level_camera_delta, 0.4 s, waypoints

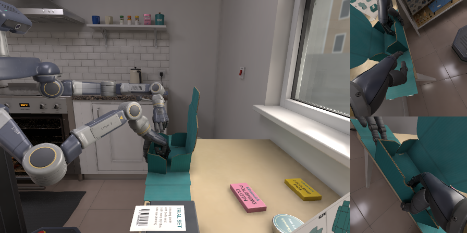R -78 392 783, -6 100 -3, 90 7 43, 43, tips 15 16 124, 23 70 125, 6 78 125, -10 41 65, -22 39 58. L -90 379 1053, -3 99 16, -22 -17 96, 49, tips 27 -84 87, 27 -142 99, 5 -153 102, -10 -37 59, -21 -38 54. Base. Camera 1231, 0 26 97, 100 -1 0

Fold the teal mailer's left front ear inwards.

R499505500499500502501t500501500i500501500m500502501r500500499l500500500 L479492542498493499501t500500501i500499499m500499499r499499500l501500500 B500500500
